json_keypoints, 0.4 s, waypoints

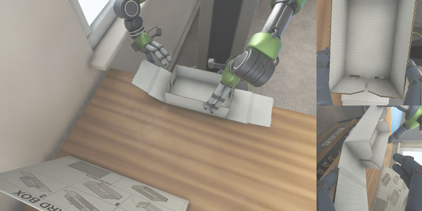R 362 -150 83, 43 78 -45, 23 39 89, 95, tips 0 -58 145, 12 54 147, -12 55 146. L 395 55 58, 4 -38 -93, -100 -2 -3, 126, tips 0 80 143, 12 -76 145, -12 -79 144. Base. Camera 871 96 704, -47 -27 -84, -36 93 -10
{"right": {"points": [309.7, -243.5, 136.9, 348.7, -172.5, 31.3, 374.9, -127.5, 133.9], "thumb": [0.0, -57.8, 145.1], "index": [11.5, 54.2, 146.8], "middle": [-11.5, 54.5, 146.3]}, "left": {"points": [390.4, 100.0, 169.0, 321.8, 53.2, 55.7, 467.8, 56.8, 60.0], "thumb": [0.0, 79.6, 142.5], "index": [11.5, -76.4, 145.0], "middle": [-11.5, -79.1, 143.7]}, "base": [0.0, 0.0, 0.000]}

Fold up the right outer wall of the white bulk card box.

{"right": {"points": [342.4, -257.0, 134.4, 369.1, -157.9, 52.3, 376.9, -132.0, 156.0], "thumb": [0.0, -49.8, 146.1], "index": [11.5, 54.5, 146.8], "middle": [-11.5, 54.9, 146.3]}, "left": {"points": [388.2, 97.8, 163.5, 320.1, 53.6, 50.0, 462.2, 52.6, 54.2], "thumb": [0.0, 64.0, 148.9], "index": [11.5, -58.9, 150.8], "middle": [-11.5, -59.0, 151.1]}, "base": [0.0, -0.5, -0.001]}
